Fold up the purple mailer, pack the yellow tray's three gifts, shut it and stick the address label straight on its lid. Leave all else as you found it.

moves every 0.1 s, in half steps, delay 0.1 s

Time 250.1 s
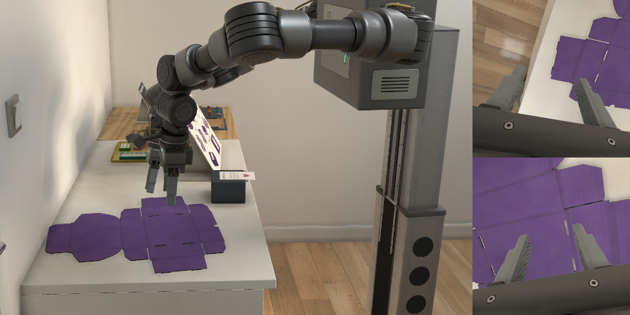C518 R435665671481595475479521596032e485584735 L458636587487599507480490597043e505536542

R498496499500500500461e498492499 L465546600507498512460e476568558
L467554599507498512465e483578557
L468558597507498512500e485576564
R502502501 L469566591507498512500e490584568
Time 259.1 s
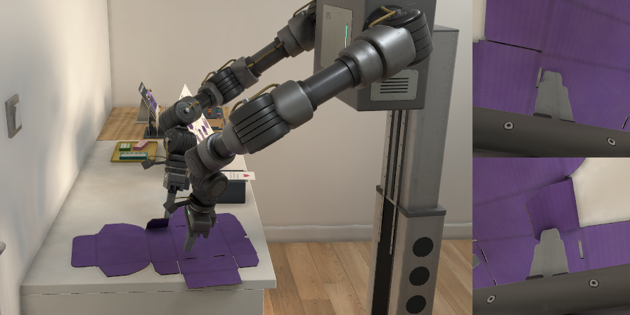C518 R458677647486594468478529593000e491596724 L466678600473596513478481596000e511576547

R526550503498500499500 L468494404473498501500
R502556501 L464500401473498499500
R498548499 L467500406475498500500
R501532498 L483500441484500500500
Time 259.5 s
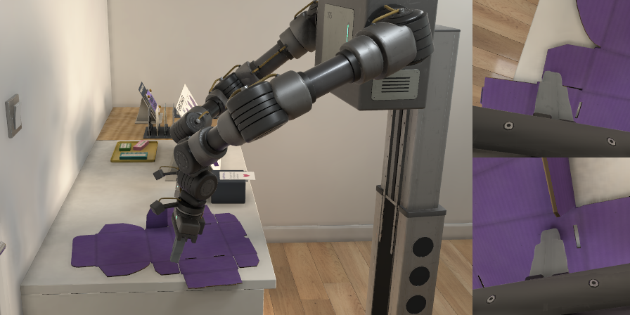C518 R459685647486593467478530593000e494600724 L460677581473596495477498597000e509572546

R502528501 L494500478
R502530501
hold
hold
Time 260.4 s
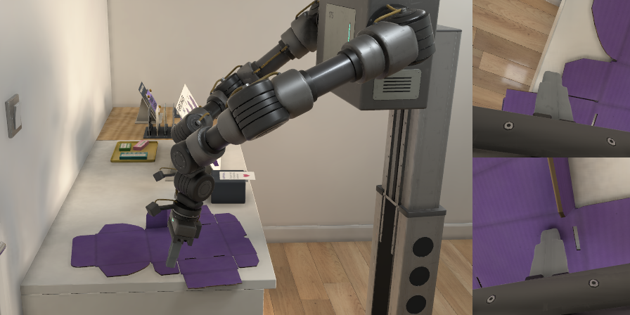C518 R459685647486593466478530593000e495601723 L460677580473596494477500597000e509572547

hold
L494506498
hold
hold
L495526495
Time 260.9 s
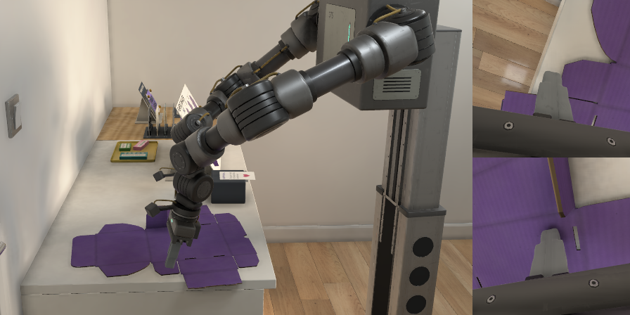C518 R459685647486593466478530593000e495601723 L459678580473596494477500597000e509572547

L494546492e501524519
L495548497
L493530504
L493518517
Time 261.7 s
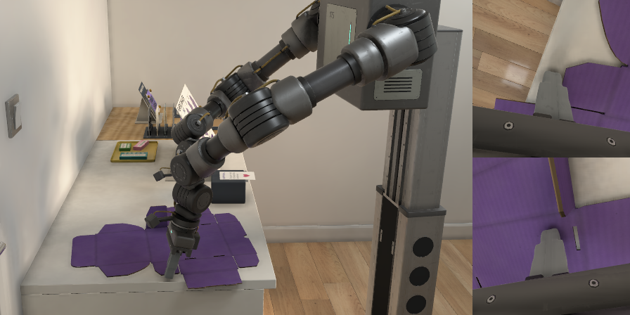C518 R459685647485593467478530593000e495601723 L459685581473596493477501597000e509577553

L493484511518500503500
L491472510522500504500
L490468514521502506500
L488468520521500506500
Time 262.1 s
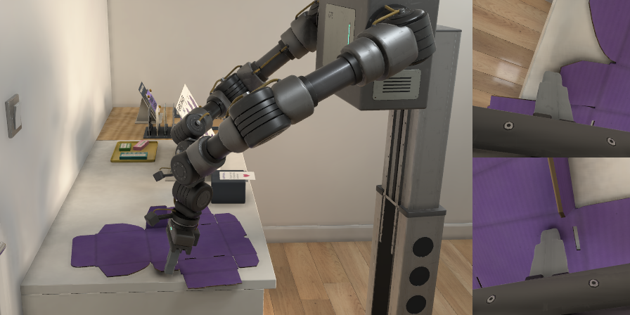C518 R459685647486593467478530593000e495601723 L458680583471596504478489597000e511575545

L489470524522500504500
L488474530522500504500e509488473
L487480534520500503500e507492483
L484490545516500502500e499500502
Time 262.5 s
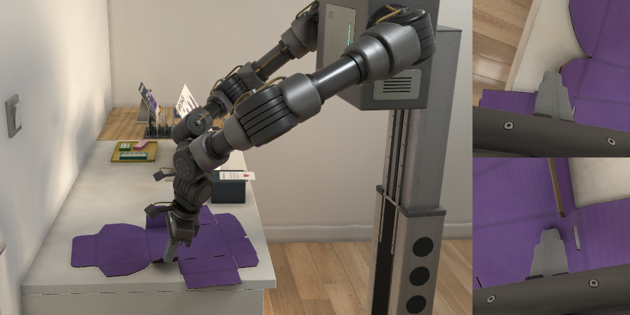C518 R459685647485593467478530593000e495601723 L457674588468593517478475594000e513572539

L483500549510500503500e493508519
L483504557506500502500
L482508559506500502500
L482514559506500500500
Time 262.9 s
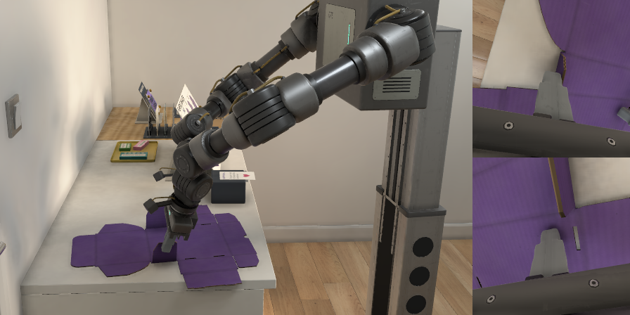C518 R459685647486593466478530593000e495601723 L455674598467592522478470593000e511575545

L484522552504500499500
L486530544504500501500
L486536536506500502500
L490540522508500502500e503526526
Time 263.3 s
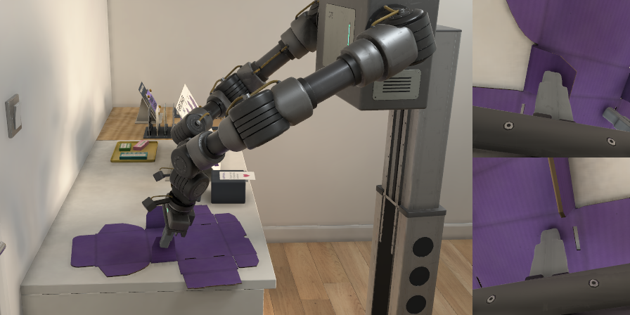C518 R459685647486593466478530593000e495601723 L452679609466591525479466592000e510580553

L492538514508500502500
L494532507506500502500
L496520501
L499502498497500497500
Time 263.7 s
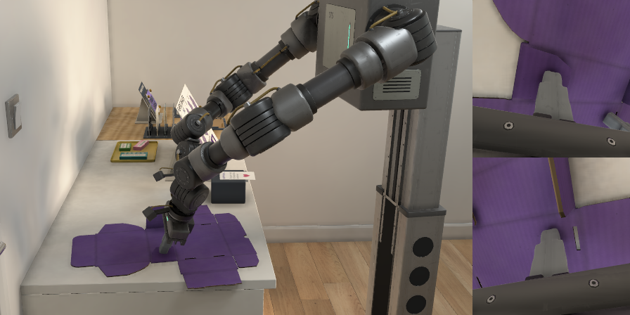C518 R459685647485593467478530593000e495601723 L452683610464589529479462590000e511583556

L504482493491500494500
L520464489489504489500
L540456488488506484500
R502530501502500499500 L566470507490514485500e487460486
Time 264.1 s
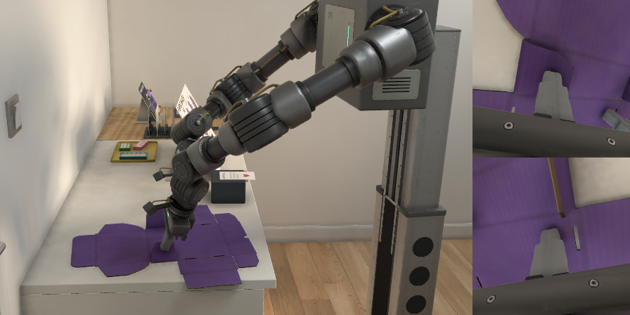C518 R459685647486593466478530593000e495601723 L456676609471593523479470593000e509577553

L583488529492522490500
L593498539491528494500
L596500542493528494500
L594502542493530494500e494500513
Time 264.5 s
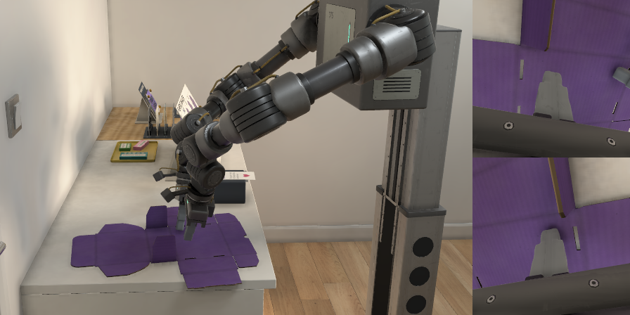C518 R459685647486593466478530593000e495601723 L476674616479595522494476597000e508575551

L595504540491532494500e492500523
L591504539491534494500e490502530
L589506538491534494500e490504537
L583508537489536493500
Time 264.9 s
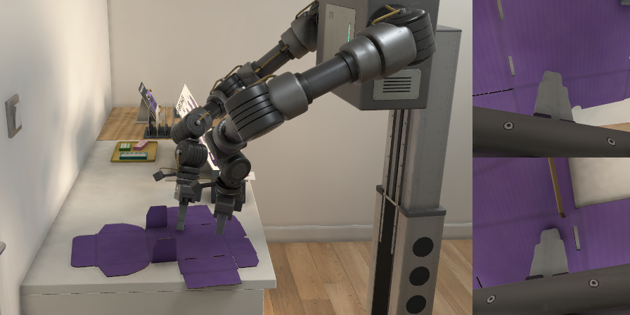C518 R459685647486593467478530593000e494601723 L496675624488597520516482597000e507575557

L580510534489534493500
L580510534489534493500
L575510530491532494500e493510556
L547506519495522497500
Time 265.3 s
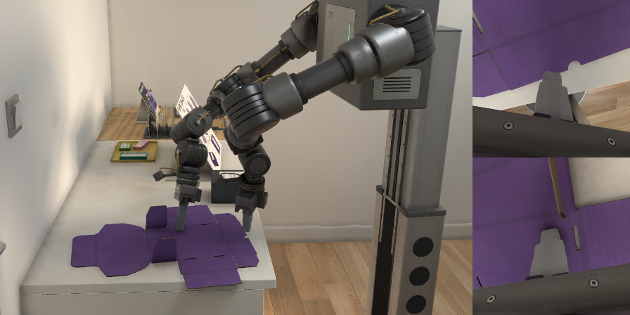C518 R459685647486593467478530593000e495601723 L511676631495599515537488592000e505578568

hold
hold
L494502498
hold
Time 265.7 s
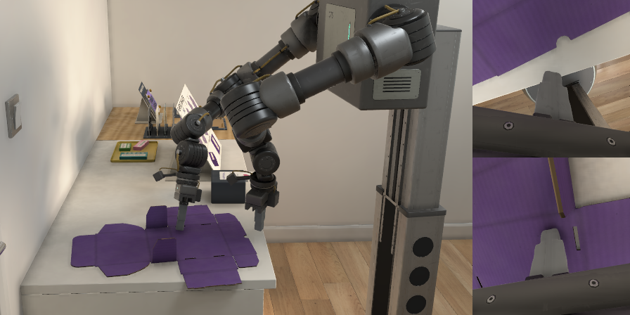C518 R459685647486593467478530593000e495601723 L515676632496599514542489590000e505578569

hold
hold
L496502501
hold
hold
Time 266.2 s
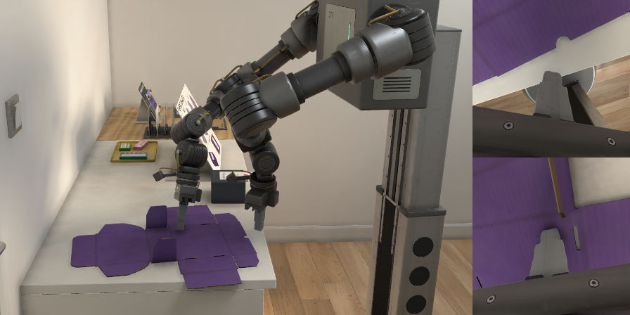C518 R459685647486593467478530593000e495601723 L515676633496599514542489590000e505578570

L494502498
hold
L495520503491500495500
L494550509477500494500e509536573
L493560512473500493500e518550579
L492546508
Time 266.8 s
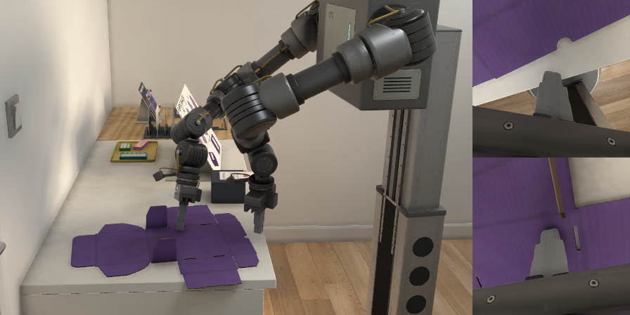C518 R459685647486593467478530593000e494601723 L515684634500600502542498591000e506584580

L484524498
L473512491
L470508490
hold
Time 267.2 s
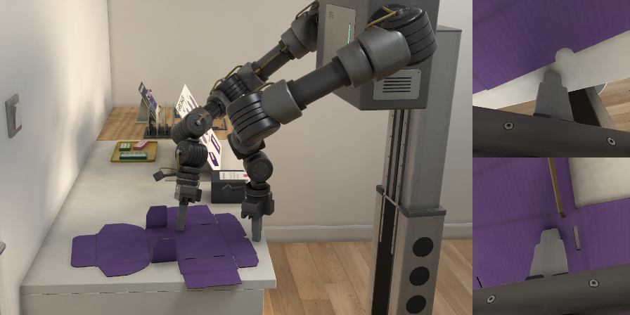C518 R459685647485593467478530593000e495601723 L513686634501600500542499591000e507585582

L481502495505500505500
R502530501 L483488495515500514500
L481476495523500521500
L476468496525502521500
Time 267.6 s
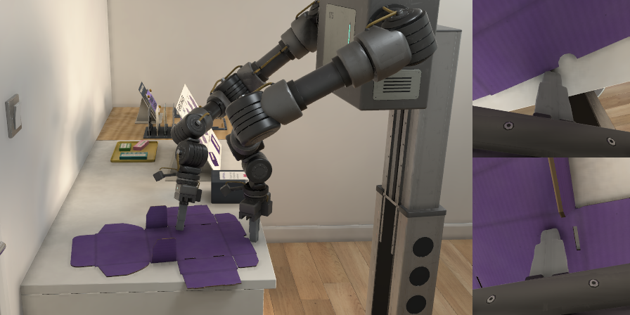C518 R459685647486593466478530593000e495601723 L512684634496600506543496590000e507584574

L474466497527502522500
L469466498527502524500e511486422
L464468496523502523500
L458470495515502521500
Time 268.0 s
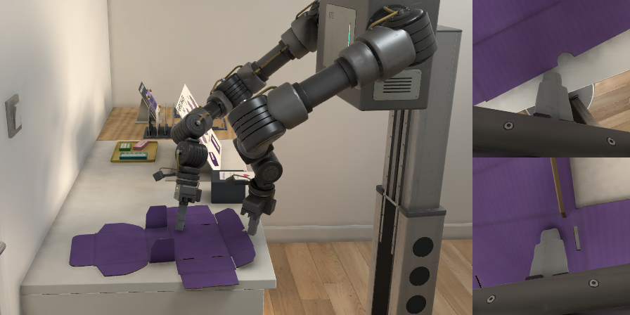C518 R459685647485593467478530593000e495601723 L509677633480595525546486588000e509582559

L452478493508500517500
L442490491
L431502488499498502500
L415512483497496497500e485478508
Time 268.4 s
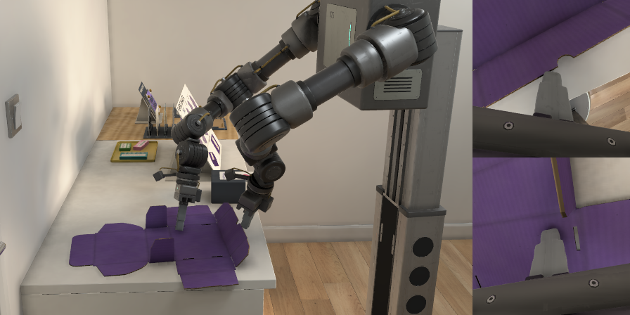C518 R459685647485593467478530593000e495601723 L503673631475592529548486587000e509579554

L423518486494496490500
L433520486493498488500
L443528487493498488500
L454536488492498490500
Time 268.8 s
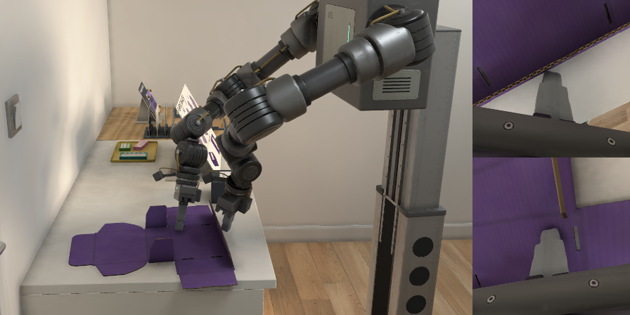C518 R459685647485593466478530593000e495601723 L488677629482595524546486588000e506577559

L463540490494498492500
L473542491
L475542491
L477542492
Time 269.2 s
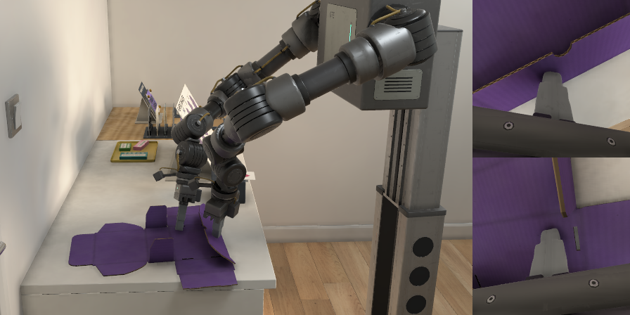C518 R459685647484593466478530593000e495601723 L486680628484596523545486588000e507578562

L479540492
hold
hold
hold
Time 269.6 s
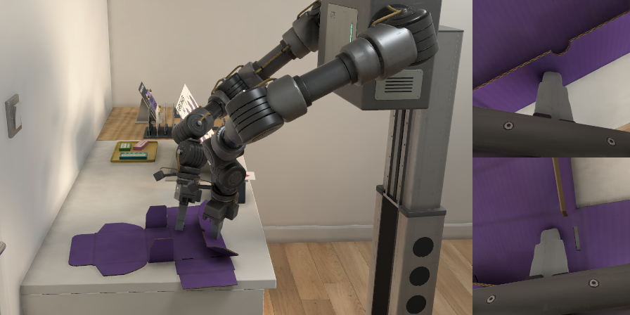C518 R459685647484593466478530593000e495601723 L485681628484596523545486588000e507579562

hold
hold
hold
hold
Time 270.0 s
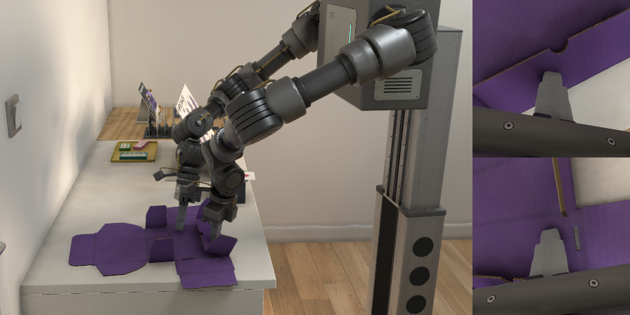C518 R459685647485593466478530593000e495601723 L484682628484596522545487588000e507580563

hold
hold
hold
hold
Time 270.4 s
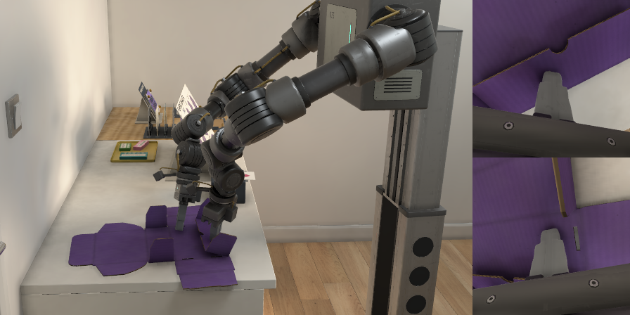C518 R459685647485593466478530593000e495601723 L484682628484596522545487588000e507580563

L492478490499500498540e491476494
L496436484499498498540e484446475
L502406478500496500540e484434458
L515406473502492501540e491438448
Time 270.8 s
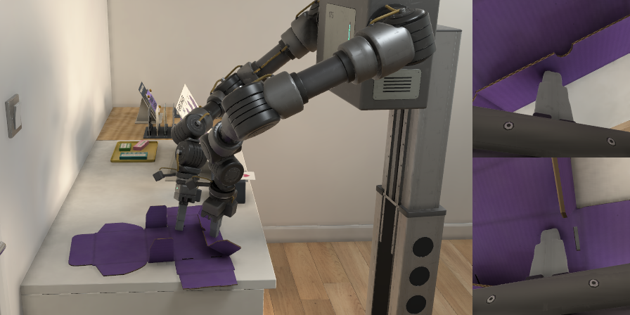C518 R459685647486593466478530593000e495601723 L485674626485597521544487589010e504571559

L530434456506480500540e510464430
L542472445511470499540e531494417
L550494437513464497540e545512411
L553498435513462497535e551514410
